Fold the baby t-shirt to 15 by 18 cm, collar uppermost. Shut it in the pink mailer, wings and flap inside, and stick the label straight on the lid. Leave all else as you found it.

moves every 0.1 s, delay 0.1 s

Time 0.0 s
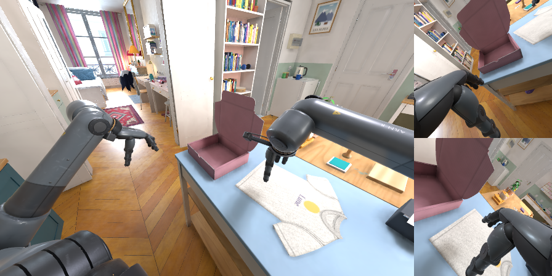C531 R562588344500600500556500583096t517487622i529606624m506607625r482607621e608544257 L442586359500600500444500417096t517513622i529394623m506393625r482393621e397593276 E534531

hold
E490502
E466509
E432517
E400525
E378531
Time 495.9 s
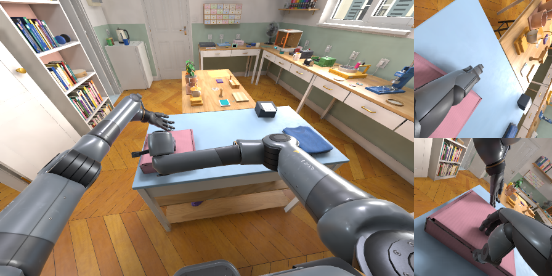C543 R460627354499600504481496598044t517516623i526577625m506577624r485578621e556578317 L459611407598505519513410458022t558397574i532371604m506347602r478356597e425575297 E491543

R500503499494500499500
R501502499494500499500
R501502499494500499500
R500502499495500499500
R500502499496500499500
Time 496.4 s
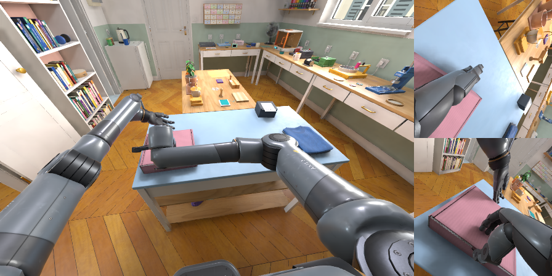C543 R461627353501600493481507598045t517517623i526577625m506579625r485578621e556578317 L460611407598505519513410458022t558397574i532371604m506347602r478356597e425575297 E491543

R500502499497500499500m500499500
hold
Rm500498500
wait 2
R500500499 L499498501
R500498499 L498496503
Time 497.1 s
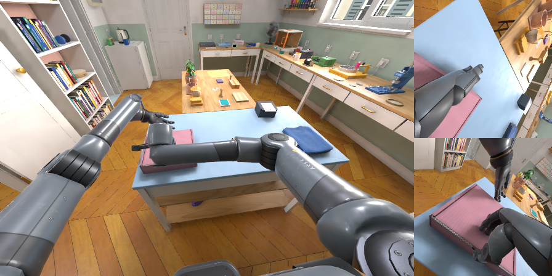C543 R461628353502600490481510598044t517517623i526577625m506577625r485578621e555578317 L459611407598505519513410459022t558397574i532371604m506347602r478356597e425575297 E491543

R500496500 L498494503
R500494501 L497492503
R500493500m500501500 L496490502
R500492500 L495489501
R501490500503501501500 L494487499
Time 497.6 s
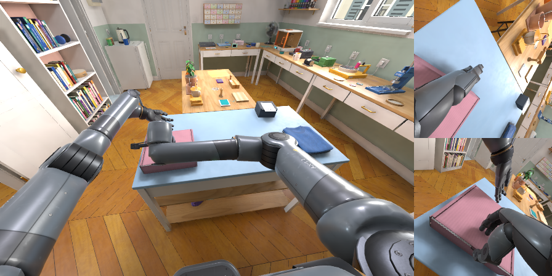C543 R461625353502599490481510598044t517517623i526577625m506577625r485578621e555577317 L458607409598505519513410459022t558397574i532371604m506347602r478356597e427571298 E491543

R503488499506501502500 L493485497
R507487499508502502500 L491485493
R512487500510502502500 L488483490
R516487501510502502500e518495501 L485483488
R518486502510502501500e520493501 L484483486
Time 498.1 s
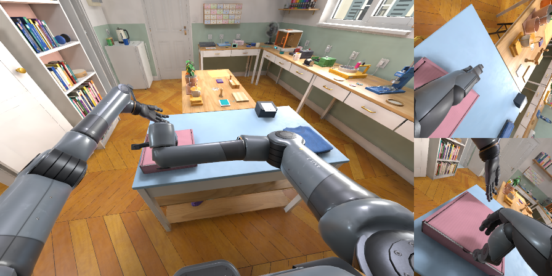C543 R465618353499600504484496599044t517517623i526577625m506578625r485578621e559576317 L453599406598505520513410459022t558397574i532371604m506347602r478356597e419572294 E491543

R519486502509502501500 L484483485
R519487502508501501500 L485484485
R518488502506501501500 L486486486
R515491502505501501500 L489489488
R508495501503501501500 L493494493
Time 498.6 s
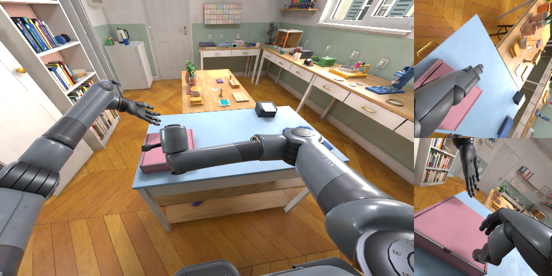C543 R474611355496598519487481597044t517517623i526577625m506578625r485578621e570574317 L445590398598505520513410459022t558397574i532371604m506347602r478356597e406573287 E491543

hold
L500500500
hold
hold
L500500498 B501500500
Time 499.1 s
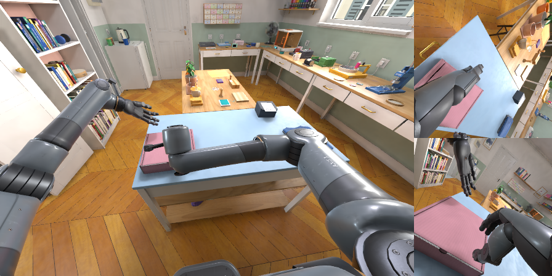C543 R476610355496598521487479597044t517517623i526577625m506578625r485578621e572574317 L444589397598505519513410459022t558397574i532371604m506347602r478356597e405573285 E491543

L500500497 B502500500
L500500496 B504500500
L501500495 B506500500
L501500493 B507500500
L501500492e491500491 B509500500
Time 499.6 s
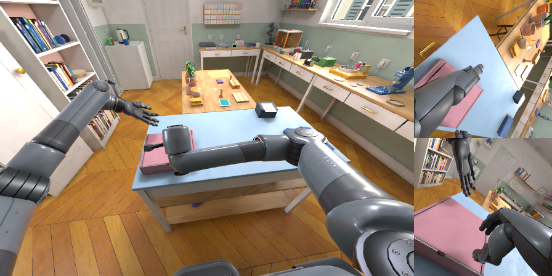C543 R476610355496598521487479597044t517517623i526577625m506578625r485578621e572574317 L444589395598505519513410459022t558397574i532371604m506347602r478356597e403574283 E491543

L501500490 B510500500
L502500489 B511500500
L502500488 B512500500
L502499487 B514500500
L502499486 B515500500
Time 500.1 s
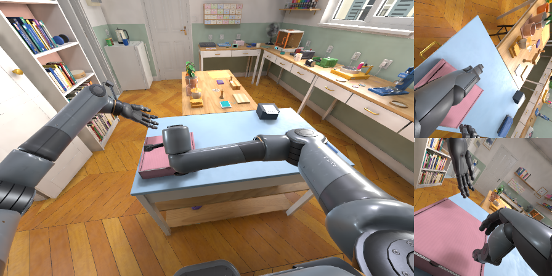C543 R476610355496598521487479597044t517517623i526577625m506578625r485578621e572574316 L445589389598505520513410459022t558397574i532371604m506347602r478356597e398575277 E491543

L502500485500500501500 B515500499
L502501485 B515500499
L502499484 B516500500
L502499483 B517500500
L502500484 B517500500
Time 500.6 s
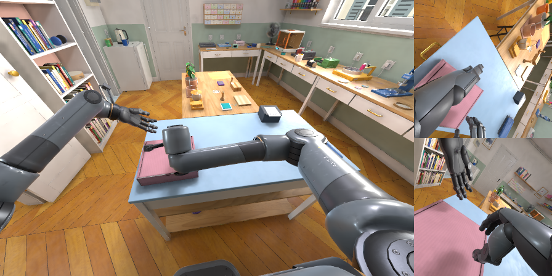C543 R476610355496598521487479597044t517517623i526577625m506578625r485578621e572574316 L446589381598505520513410459022t558397574i532371604m506347602r478356597e392576270 E491543

L502500485 B516500500
L503500484 B516500500
L503500484 B515500500
L502499485 B515500500
L502500486 B514500500
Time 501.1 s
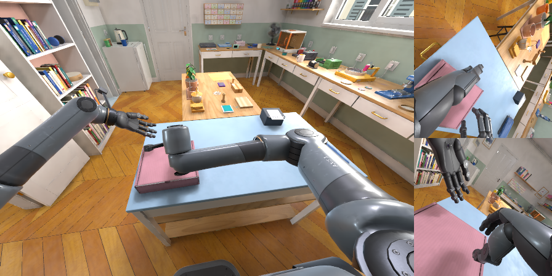C543 R476610355496598520487479597044t517517623i526577625m506578625r485578621e572574316 L448590372598505520513410459022t558397574i532371604m506347602r478356597e388576262 E491543

L502500487 B514500500
L502500488e494495490 B513500500
L502499489 B511500500
L502499490 B510500500
L501499491 B509500499
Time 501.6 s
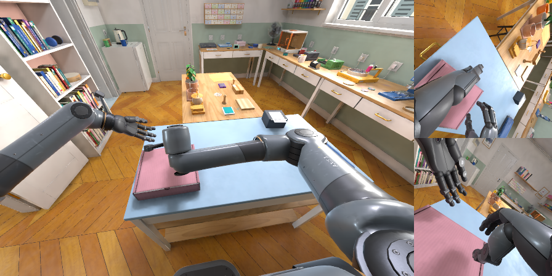C543 R476611355496598520487479597044t517517623i526577625m506578625r485578621e572574316 L449590365598505520513410459022t558397574i532371604m506347602r478356597e385575256 E491543

L501500493 B507500500
L501500495 B505500500
L501500496 B504500500
L500500497
L500500498
